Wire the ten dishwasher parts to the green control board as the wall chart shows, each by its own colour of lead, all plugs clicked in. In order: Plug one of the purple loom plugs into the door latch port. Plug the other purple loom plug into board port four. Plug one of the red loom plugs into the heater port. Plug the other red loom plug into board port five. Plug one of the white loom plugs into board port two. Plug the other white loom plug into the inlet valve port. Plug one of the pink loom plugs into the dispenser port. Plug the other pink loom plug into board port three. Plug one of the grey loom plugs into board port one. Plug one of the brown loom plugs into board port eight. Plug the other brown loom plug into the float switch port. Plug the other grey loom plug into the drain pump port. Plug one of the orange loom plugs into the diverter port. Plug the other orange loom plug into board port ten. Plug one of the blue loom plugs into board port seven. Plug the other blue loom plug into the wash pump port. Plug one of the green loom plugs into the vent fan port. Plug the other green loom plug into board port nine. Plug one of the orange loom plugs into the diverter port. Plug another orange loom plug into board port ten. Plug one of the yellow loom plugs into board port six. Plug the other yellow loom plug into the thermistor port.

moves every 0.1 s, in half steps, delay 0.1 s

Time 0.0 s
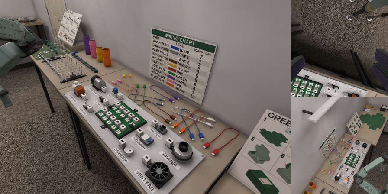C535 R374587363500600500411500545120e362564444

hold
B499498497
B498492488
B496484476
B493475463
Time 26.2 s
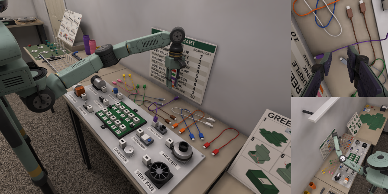C535 R532616444501600491403499477030e447584457

hold
R500500500500500500500
hold
R500500500500506500500
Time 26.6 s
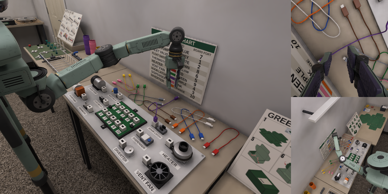C535 R532616444501600491402500482030e447584457

R500500500500530497500
R500500500500560494500
R500500500501574493500e497490500
R500500500502578491500
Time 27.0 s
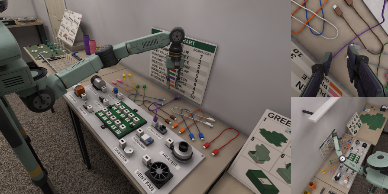C535 R533616444501600490401503516030e447584457

R500500500502580491500
R500502503504574493500
R511500515511552488500
R520498528520530480500
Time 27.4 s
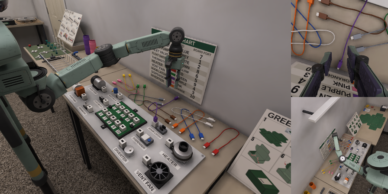C535 R533616445504600493421507561030e446583458

R525500538524516476500
R527504539525514474500
R525514538527514476500
R522522533528512477500
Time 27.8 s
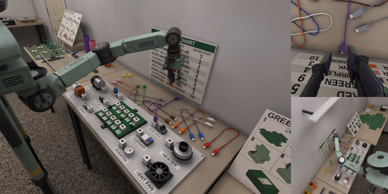C535 R538617453520597509430508571030e441583463

R517536526528512477500
R511548518527514478500
R508566512526514480500
R505574507523510483500
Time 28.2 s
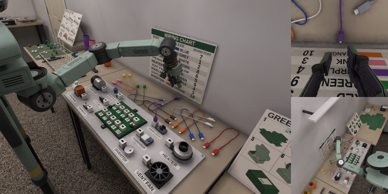C535 R541624457534591524437503578030e436585468

R502554504515506489500
hold
hold
R501498498500500500500
